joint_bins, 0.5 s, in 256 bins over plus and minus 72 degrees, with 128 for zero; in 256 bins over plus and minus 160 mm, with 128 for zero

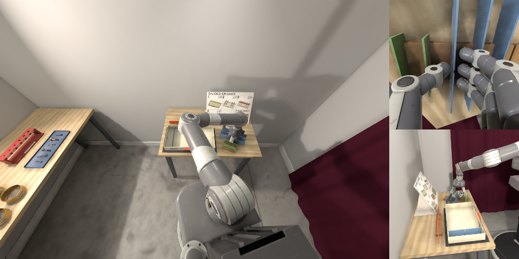R joints -12 95 -70 98 82 78 -72, 521 -350 48, 9 -9 -99, 75 -64 13, 12, tips 0 -19 176, 30 17 178, 0 17 178, -30 17 178. Torso joints 919. Base. Camera 12 136 978, 59 -17 -79, -28 -96 0

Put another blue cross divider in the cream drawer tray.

128 128 128 128 128 128 128 1 128 131 128 128 122 128 128 124 128 128 123 128 128 128 128 128
